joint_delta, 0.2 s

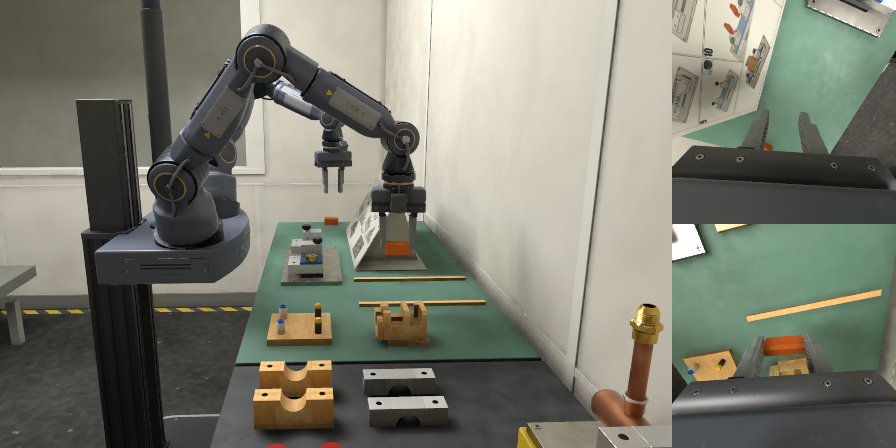R joints 7 37 1 83 -25 59 -77, 534 -290 143, 1 0 -100, 99 -12 1, 48. L joints 55 33 62 108 -54 69 -47, 419 296 160, 0 0 -100, -97 -23 0, 37. Torso joints 583. Base. Camera 358 -1364 449, 4 97 -24, 100 -4 0

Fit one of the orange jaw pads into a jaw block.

R440461502610485460577490 B500500500
